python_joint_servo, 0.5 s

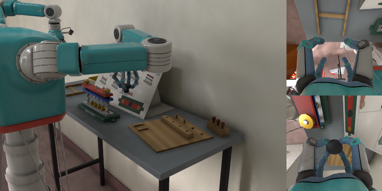R joints 81 49 -62 113 -88 97 -48, 406 -145 153, 0 0 -100, 63 -78 0, 35, tips 0 -24 122, 25 0 122, 0 24 122, -24 0 122. L joints 112 100 -98 129 -69 85 2, 334 367 219, 0 -1 -100, 70 -71 0, 67, tips 0 40 123, 40 0 123, 0 -40 123, -41 0 123. Torso joints 397. Base. Camera -266 -1102 506, 59 74 -32, 78 -62 -1
right.servo_j([1.420, 0.852, -1.089, 1.970, -1.528, 1.689, -0.843])
right.gripper.move(0.035)
right.move_thumb(0.000, -0.024, 0.122)
right.move_index(0.025, 0.000, 0.122)
right.move_middle(0.000, 0.024, 0.122)
right.move_ring(-0.024, 0.000, 0.122)
left.servo_j([1.953, 1.747, -1.708, 2.244, -1.203, 1.479, 0.026])
left.gripper.move(0.067)
left.move_thumb(0.000, 0.040, 0.123)
left.move_index(0.040, 0.000, 0.123)
left.move_middle(0.000, -0.040, 0.123)
left.move_ring(-0.041, 0.000, 0.123)
torso.move(0.397)
base.move(0.000, 0.000, 0.000)

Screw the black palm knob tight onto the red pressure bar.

right.servo_j([1.522, 0.673, -1.071, 1.926, -1.484, 1.737, -1.516])
right.gripper.move(0.021)
right.move_thumb(0.000, -0.005, 0.112)
right.move_index(-0.004, 0.000, 0.107)
right.move_middle(0.000, -0.004, 0.106)
right.move_ring(0.004, 0.000, 0.106)
left.servo_j([1.944, 1.745, -1.715, 2.247, -1.213, 1.467, 0.028])
left.move_index(0.041, 0.000, 0.123)
torso.move(0.401)
